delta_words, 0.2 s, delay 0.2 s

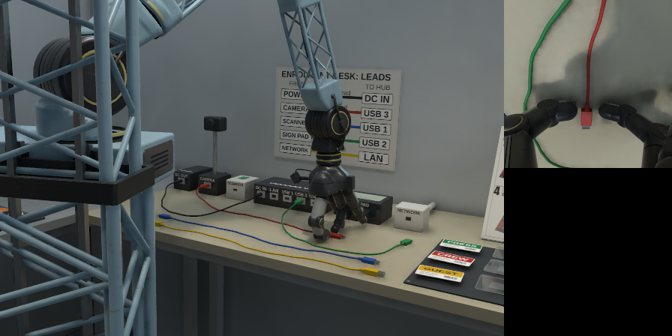R 200 416 1280, 7 100 -1, 58 -3 82, 27, tips 0 -26 158, 30 125 157, 0 24 160, -30 124 158. Camera 419, 0 19 98, 100 -2 0

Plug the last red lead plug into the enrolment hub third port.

R up 2 away 1 tipaway 0 open 1t500500500i500500500m500500500r500502499
